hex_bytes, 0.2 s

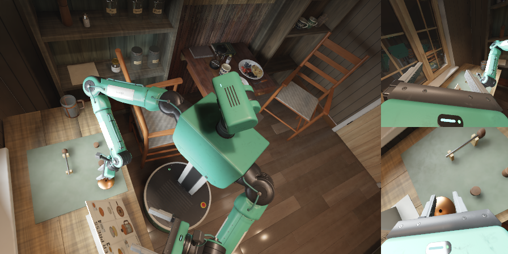R -212 1202 388, -56 82 -13, -7 11 99, 43. L 32 696 75, -94 7 34, 34 40 85, 110. Base. Camera 1311, 20 83 52, 97 -24 0

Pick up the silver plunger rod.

8DB8C588180272498B9C3801802805800800800000800800800
